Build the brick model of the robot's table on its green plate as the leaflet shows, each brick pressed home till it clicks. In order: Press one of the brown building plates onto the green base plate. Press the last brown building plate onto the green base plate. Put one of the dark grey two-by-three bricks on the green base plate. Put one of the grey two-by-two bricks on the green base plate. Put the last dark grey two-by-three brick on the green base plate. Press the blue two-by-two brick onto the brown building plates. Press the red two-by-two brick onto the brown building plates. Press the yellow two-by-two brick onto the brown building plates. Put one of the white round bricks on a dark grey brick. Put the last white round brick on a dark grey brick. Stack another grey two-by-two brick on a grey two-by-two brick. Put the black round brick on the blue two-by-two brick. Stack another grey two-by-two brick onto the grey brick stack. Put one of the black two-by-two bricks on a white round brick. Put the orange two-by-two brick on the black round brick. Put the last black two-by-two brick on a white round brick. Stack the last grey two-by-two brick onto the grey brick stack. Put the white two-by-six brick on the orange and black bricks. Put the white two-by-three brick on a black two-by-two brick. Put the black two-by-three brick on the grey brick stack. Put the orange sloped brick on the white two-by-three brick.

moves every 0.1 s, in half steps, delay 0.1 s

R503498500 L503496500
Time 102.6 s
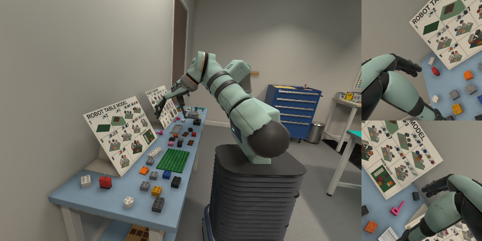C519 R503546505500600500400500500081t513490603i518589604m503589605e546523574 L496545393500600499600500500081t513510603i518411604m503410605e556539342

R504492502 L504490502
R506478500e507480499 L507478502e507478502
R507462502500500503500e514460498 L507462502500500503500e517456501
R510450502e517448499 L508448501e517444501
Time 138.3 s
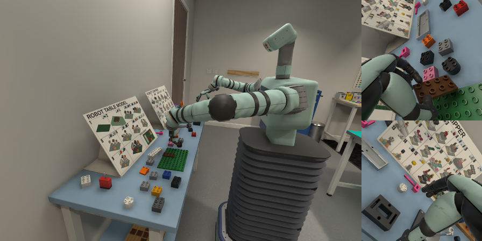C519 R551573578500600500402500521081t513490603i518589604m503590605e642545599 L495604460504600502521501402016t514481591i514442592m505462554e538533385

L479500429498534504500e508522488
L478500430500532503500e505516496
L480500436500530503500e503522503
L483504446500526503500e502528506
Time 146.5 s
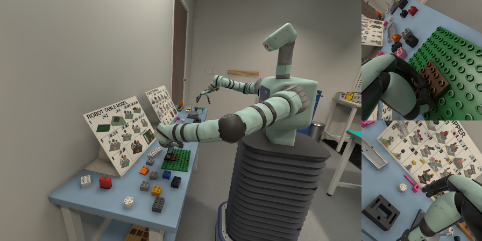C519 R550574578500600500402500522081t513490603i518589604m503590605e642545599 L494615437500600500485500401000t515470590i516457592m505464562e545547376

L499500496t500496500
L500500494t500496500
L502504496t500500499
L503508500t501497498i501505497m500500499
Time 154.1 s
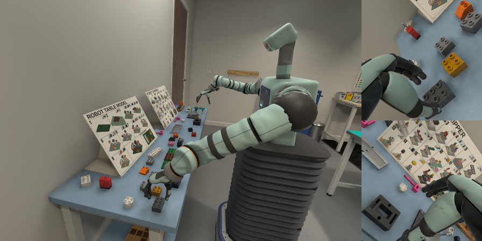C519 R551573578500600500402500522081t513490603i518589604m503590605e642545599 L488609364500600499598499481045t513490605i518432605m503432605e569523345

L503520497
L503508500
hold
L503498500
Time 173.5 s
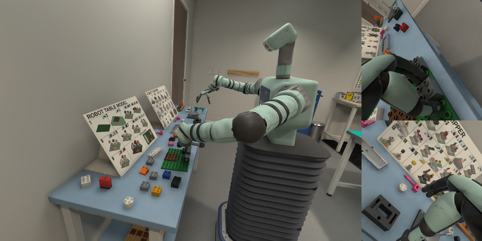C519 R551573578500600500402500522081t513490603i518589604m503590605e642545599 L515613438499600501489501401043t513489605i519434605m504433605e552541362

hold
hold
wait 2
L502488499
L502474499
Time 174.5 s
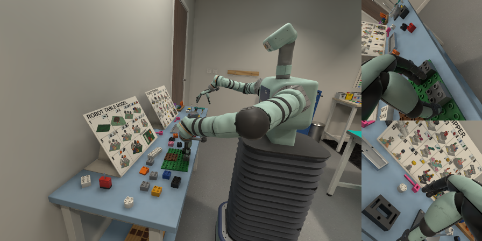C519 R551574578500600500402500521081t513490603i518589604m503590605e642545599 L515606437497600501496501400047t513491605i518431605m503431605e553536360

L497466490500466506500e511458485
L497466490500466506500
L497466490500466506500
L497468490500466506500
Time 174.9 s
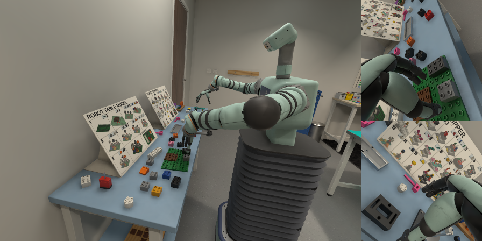C519 R551574578500600500402500522081t513490603i518589604m503590605e642545599 L513599435493600499522500402047t513491605i518431605m503431605e556527356

L494468490498466504500
L494468490498466504500
L497466490497466505500
L495466488497466505500
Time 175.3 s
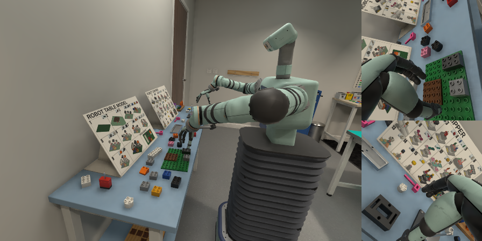C519 R551574578500600500402500522081t513490603i518589604m503590605e642545599 L512592433489599495547500412047t513491605i518431605m503431605e559522354

L494468490497464505500
L494468490495464504500
L494466490497466503500
L494466490495466504500
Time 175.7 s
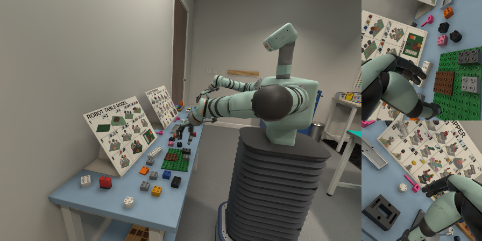C519 R551574578500600500402500522081t513490603i518589604m503590605e642545599 L510585430488599489569500427047t513491605i518431605m503431605e560520353

L495468488495466504500
L494466490495466504500
L494468490494466502500
L494468490494466502500
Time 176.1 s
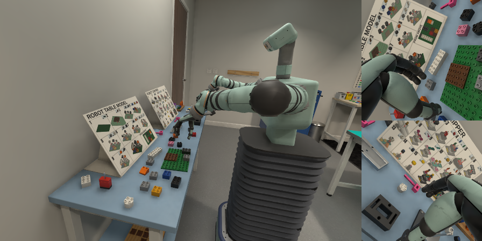C519 R551573578500600500402500522081t513490603i518589604m503590605e642545599 L508578428489598483585500448047t513491605i518431605m503431605e559517354

L495470491494468502500
L495474491494472502500
L496478493496478501500
L498484494497484500500
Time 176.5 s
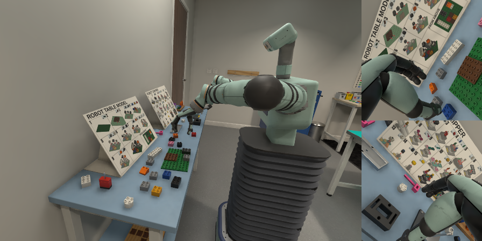C519 R551574578500600500402500522081t513490603i518589604m503590605e642545599 L507572425492597477595500468047t513491605i518431605m503431605e556515358

L499490496498490501500
L502494499498496501500
hold
hold
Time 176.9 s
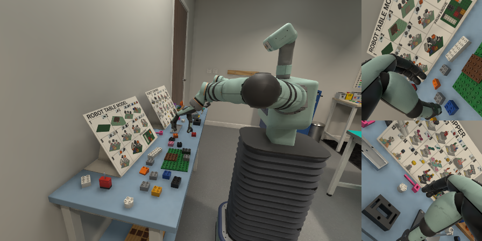C519 R551574578500600500402500522081t513490603i518589604m503590605e642545599 L506571425493597475597500475047t513491605i518431605m503431605e555514359

hold
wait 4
B502500495
L502498499 B510501482
L500500500 B520501464
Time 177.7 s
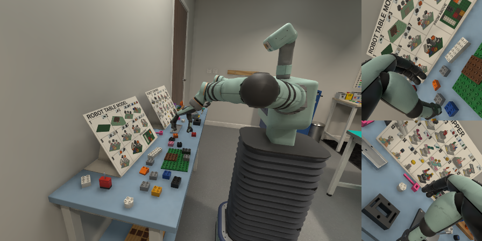C519 R552573579500600500403500523081t513490603i518589604m503590605e642545599 L505571427493597475596500473047t513491605i518431605m503431605e554514360

B527501450
B531501443
B531501443
B527501451
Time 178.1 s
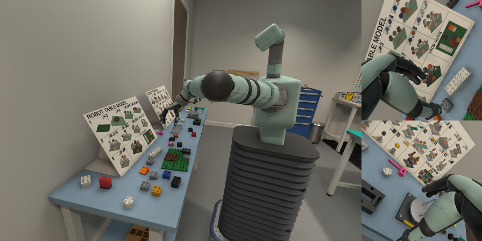C519 R558574594500600500407500537081t513490603i518589604m503590605e650545599 L488572450489597477591500459047t513491605i518431605m503431605e529514375

B519501465
B509501483
B506502487
B512504476
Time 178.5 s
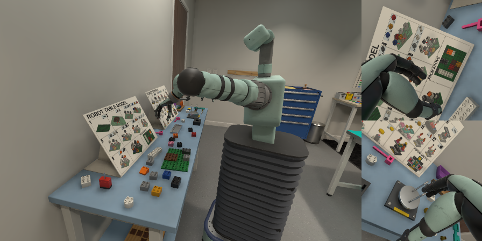C519 R563574602500600500411500546081t513490603i518589604m503590605e657544598 L481571465487597477587500451047t513491605i518431605m503431605e512514388

B521507460
B527508448
B530508443
B529508446
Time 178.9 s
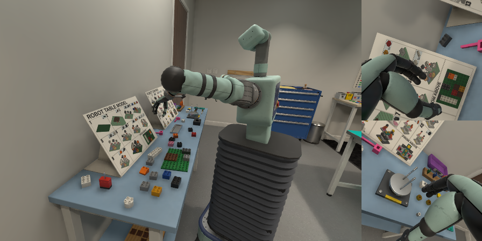C519 R571573609500600500418500557081t513490603i518589604m503590605e662545595 L472571485484597480580500440047t513491605i518431605m503431605e495514403

B523507456
B514505471
hold
hold
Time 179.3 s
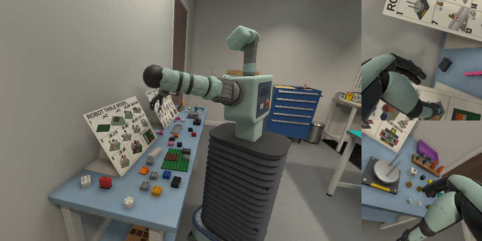C519 R579574616500600500425500566081t513490603i518589604m503590605e669544590 L466571504482597481572500431047t513491605i518431605m503431605e477514422

hold
hold
hold
L488508508
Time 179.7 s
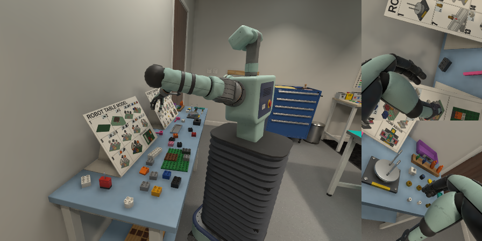C519 R579573615500600500425500566081t513490603i518589604m503590605e669545590 L467571503482597481572500431047t513491605i518431605m503431605e477514423

L482516513
L473526520
L464534528
L452544536
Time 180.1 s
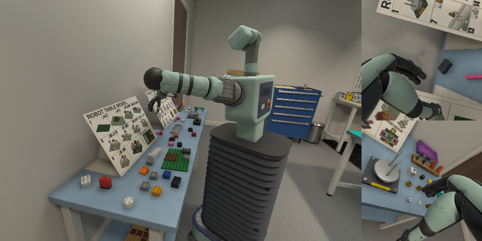C519 R579573616500600500425500566081t513490603i518589604m503590605e669545590 L461576507482597481572500431047t513491605i518431605m503431605e476517426

L444552542
L444556545
L444556545
L442554543501498502500
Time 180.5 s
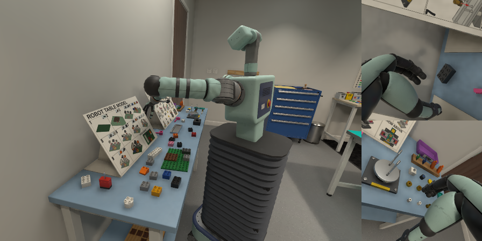C519 R579574616500600500425500566081t513490603i518589604m503590605e669545590 L449588517483597481572499431047t513491605i518431605m503431605e474525435

L445552541
L453548537
L462542529
L474532519
